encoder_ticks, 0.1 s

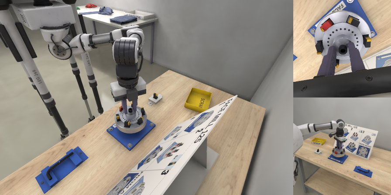R joints -51 99 79 99 79 99 151, 747 3 941, 0 0 -100, 36 93 0, 25. Torso joints 560. Base. Camera 1058 -244 1329, -52 57 -64, 72 69 2
1472,3171,2950,3172,2952,3174,3772,25,560,0,0,2048

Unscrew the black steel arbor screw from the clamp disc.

1472,3171,2950,3171,2952,3174,3772,0,560,0,0,2048
